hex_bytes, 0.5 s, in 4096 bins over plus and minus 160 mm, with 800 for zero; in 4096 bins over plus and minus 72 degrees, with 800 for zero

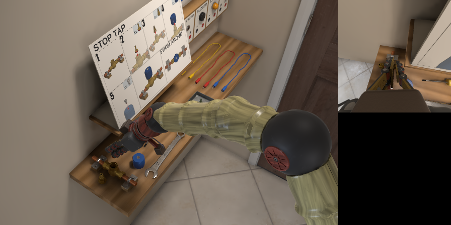R -150 930 683, -54 82 22, 37 -1 93, 4. Camera 1040, 2 74 67, 100 -3 0

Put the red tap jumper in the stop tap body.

77B7118568A081171CFFE
